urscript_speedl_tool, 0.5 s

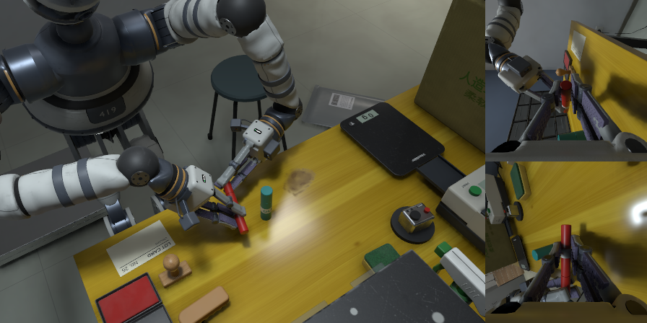R -36 685 450, 65 75 8, -74 66 -16, 16. L -53 683 531, -61 22 -76, 10 97 21, 16. Camera 1516, -2 76 65, 100 3 0

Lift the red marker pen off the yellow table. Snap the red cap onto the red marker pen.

speedl(in_tool([0.002, 0.000, 0.000, 0.00, -0.01, 0.02]), a=5) # right
rq_move(252) # right
speedl(in_tool([0.001, 0.002, -0.002, 0.00, 0.00, 0.00]), a=5) # left
rq_move(252) # left
